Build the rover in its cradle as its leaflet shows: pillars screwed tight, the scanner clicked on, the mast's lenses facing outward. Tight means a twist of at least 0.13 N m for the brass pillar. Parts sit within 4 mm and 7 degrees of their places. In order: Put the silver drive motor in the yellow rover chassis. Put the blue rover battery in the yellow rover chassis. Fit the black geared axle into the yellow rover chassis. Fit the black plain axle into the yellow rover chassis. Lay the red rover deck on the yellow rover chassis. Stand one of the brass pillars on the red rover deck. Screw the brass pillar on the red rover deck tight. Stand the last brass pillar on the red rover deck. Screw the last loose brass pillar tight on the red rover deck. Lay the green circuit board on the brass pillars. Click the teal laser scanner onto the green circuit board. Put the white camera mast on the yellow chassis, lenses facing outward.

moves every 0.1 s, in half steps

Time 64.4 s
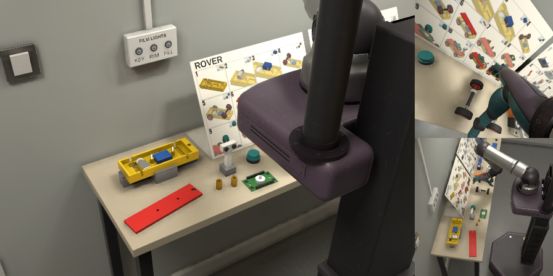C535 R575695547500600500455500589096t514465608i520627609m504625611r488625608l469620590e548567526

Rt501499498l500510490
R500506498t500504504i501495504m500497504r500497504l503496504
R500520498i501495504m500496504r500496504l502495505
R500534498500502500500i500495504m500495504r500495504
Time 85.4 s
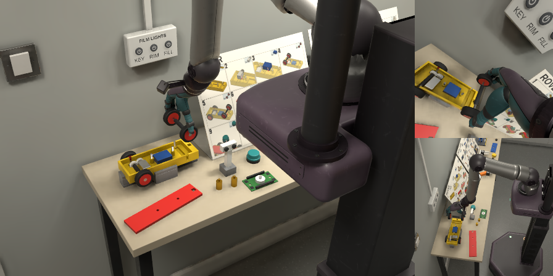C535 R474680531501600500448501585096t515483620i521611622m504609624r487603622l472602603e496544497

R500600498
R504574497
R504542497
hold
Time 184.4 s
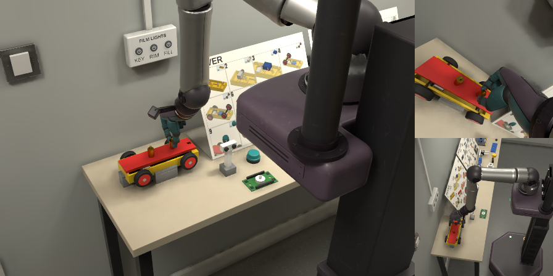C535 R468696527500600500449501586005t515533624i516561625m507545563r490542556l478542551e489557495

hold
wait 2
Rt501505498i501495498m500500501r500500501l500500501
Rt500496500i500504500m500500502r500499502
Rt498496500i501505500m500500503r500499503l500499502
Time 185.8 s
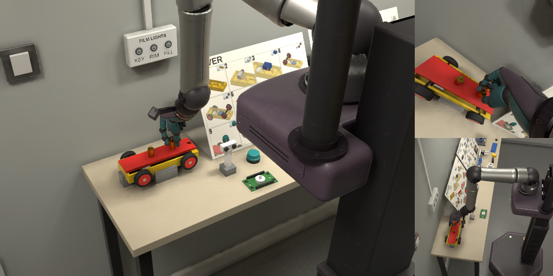C535 R468696528500600500449500586000t504537624i526555625m507545569r490542561l479541555e489557495

Ri496494498l500500501
Rt510506498i496494497r500500501
Rt510507498i495494497m500500501
Rt511508497i495493496
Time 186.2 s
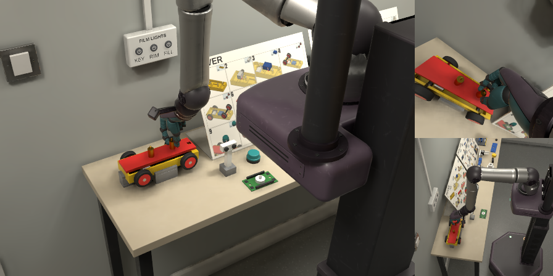C535 R468696528500600500449500586001t506535624i524557625m507545569r490542562l478541555e489557495

Rt511509497i495492497
Rt511510497i496491497
Ri497491497
Rt508512496
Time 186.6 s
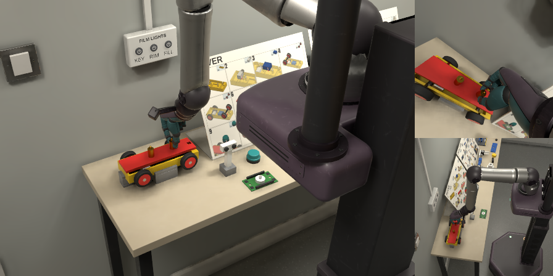C535 R468696528500600500449500586005t513532625i517560625m507545570r490542562l478541555e489557495

Rt503500500i498502500
Rt502497500i499505500
R502498498t501496500i499505500
Rt497497499i503503499
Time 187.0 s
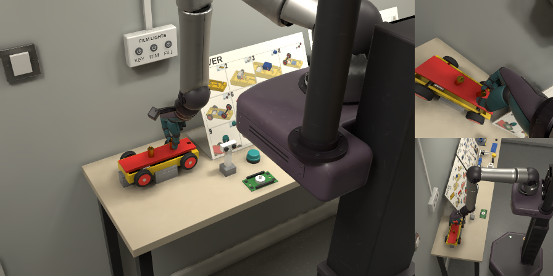C535 R468696527500600500449500586010t516529625i515564625m507545570r490542562l478541555e489557495

Rt491500500i508500500
Rt487504500i512496500
Rt488507500i511494500
Rt495508499i505493499
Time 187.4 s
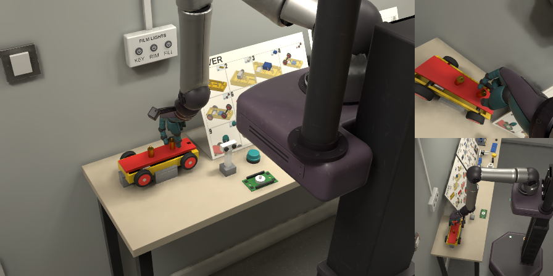C535 R468696527500600500449500586007t503531625i527561625m507545570r490542562l478541555e489557495

Rt503510499i498491498
Rt509511498i494489497
Rt510507499i495492498
hold
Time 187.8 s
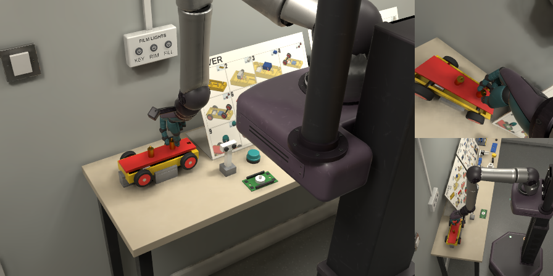C535 R468696527500600500449500586000t504537624i525556625m507545570r490542562l478541555e489557495

Rt510506499i497494498
Rt510507498i496493497
Rt510507498i495493497
Rt511508497i495493496
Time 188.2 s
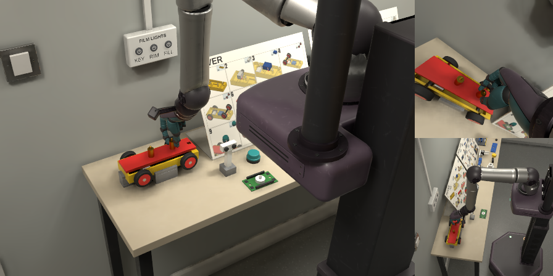C535 R468696527500600500449500586002t507534624i522558625m507545570r490542562l478541555e489557495

Rt511510497i496492497
Ri497491497
Rt509512497
Rt504500500i497501500
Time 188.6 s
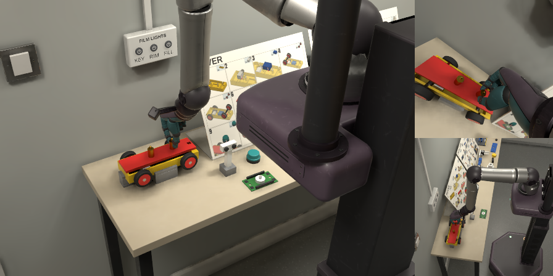C535 R468696528500600500449500586005t514533625i517560625m507545570r490542562l478541555e489557495

Rt503497500i498503500
Rt503495499i499505499
Rt499497499i501503499
Rt493499500i506501500
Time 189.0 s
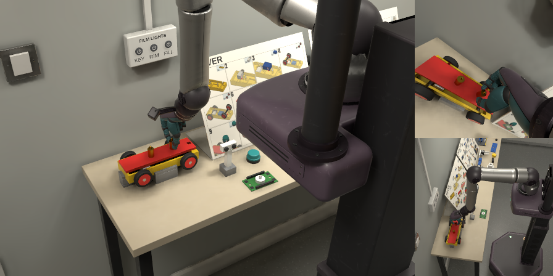C535 R468696527500600500449500586011t515529624i516565625m507545570r490542562l478541555e489557495

Rt487503500i511497500
Rt487506500i512494500
Rt492507500i507493500
Rt500509499i500492499
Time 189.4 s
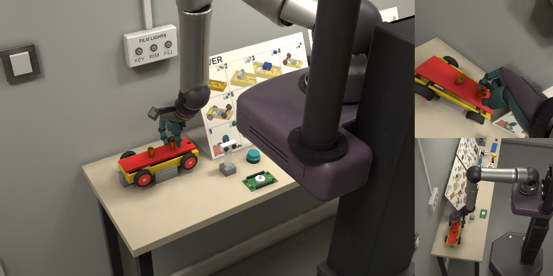C535 R468696527500600500449500586002t502534624i528559625m507545570r490542562l478541555e489557495

Rt507511499i495490498
Rt509511499i494489497
Rt510506500i496493498
Rt510506499
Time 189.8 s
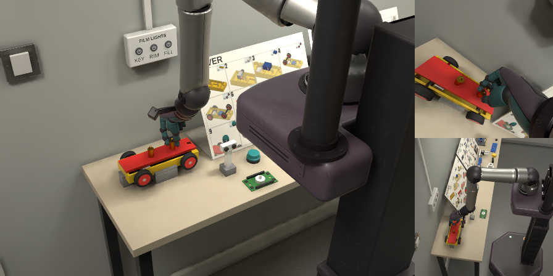C535 R468696527500600500449500586000t505537625i525556625m507545570r490542562l478541555e489557495

Rt510506498i496494497
Rt510507497i496493496
Rt510508497i495493496
Rt511509497i496492496
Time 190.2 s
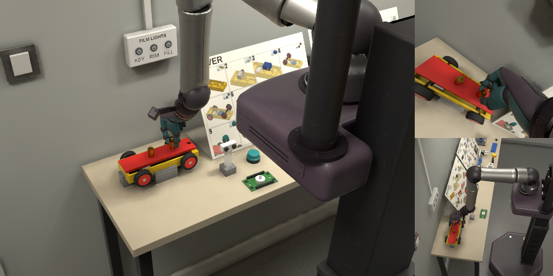C535 R468696527500600500449500586003t509534624i521559625m507545570r490542562l478541555e489557495

Rt510510497i496491497
hold
Rt508512496
Rt503499500i498502500
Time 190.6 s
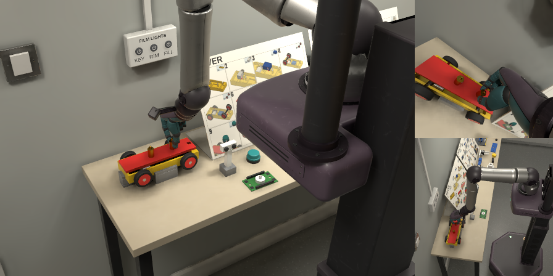C535 R468696528500600500449500586005t514533625i516561625m507545570r490542562l478541555e489557495

Rt503496500i499505500
Rt501496500
Rt496497500i504503500
Rt489501500i509499500
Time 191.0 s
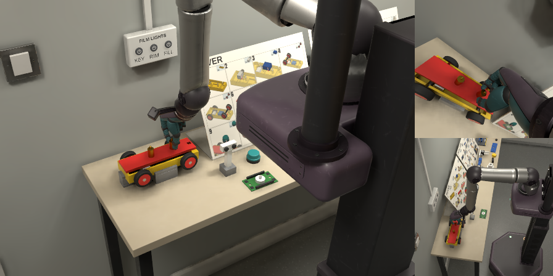C535 R468696527500600500449500586011t515529625i516565625m507545570r490542562l478541555e489557495

Rt486505500i512495500
Rt490507499i510493499
Rt497508499i503492499
Rt505510499i497490498
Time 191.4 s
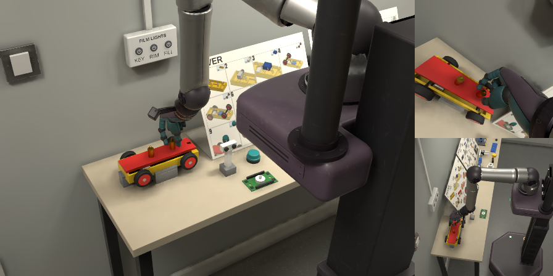C535 R468696527500600500449500586000t502536624i528557625m507545570r490542562l478541555e489557495

Rt509511499i494489497
Rt510507500i496493498
Rt509506499i496494497
Rt510506498
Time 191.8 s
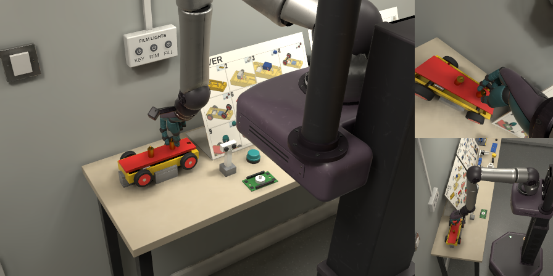C535 R468696527500600500449500586000t505537625i525556625m507545570r490542562l478541555e489557495

Rt510507498i495493497
Rt510508498
Rt511509497i495492497
Ri496491496
